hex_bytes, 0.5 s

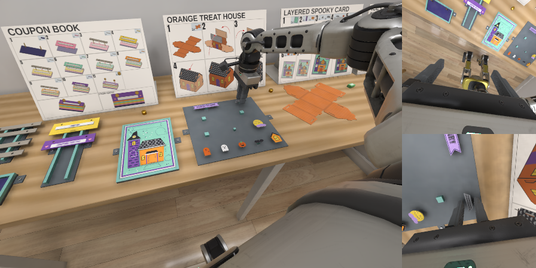R 161 382 536, 0 100 0, -24 0 97, 24. L -306 -47 127, 0 100 0, 89 0 46, 110. Base. Head -27 48. Camera 407, 0 75 67, 100 0 0

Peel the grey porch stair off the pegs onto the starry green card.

800800800800800800FFF800800800800800800000800800800800800
